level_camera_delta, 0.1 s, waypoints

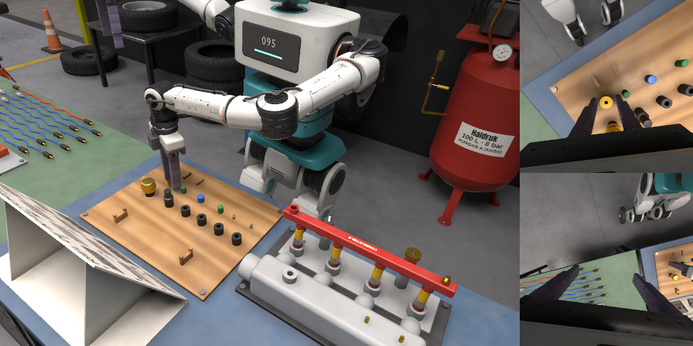R -442 343 1142, 0 100 0, 54 0 -84, 128. L -225 634 808, 0 100 0, 55 0 -84, 44. Base. Camera 651, 2 60 80, 100 -4 0

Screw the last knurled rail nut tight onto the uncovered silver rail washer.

R500500501501499500500 L500500500500500500460 B500500500
